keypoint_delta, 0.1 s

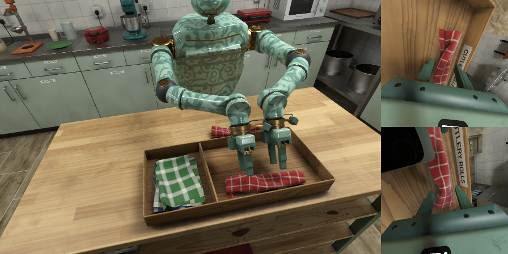R 154 544 427, 12 83 -55, 13 -56 -82, 50. L 267 545 450, 9 83 -55, 14 -56 -82, 50. Base. Camera 606, -4 63 77, 100 6 0

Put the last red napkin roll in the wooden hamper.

R498478506495508524498513509 L498478505499513510497508524 B500500500
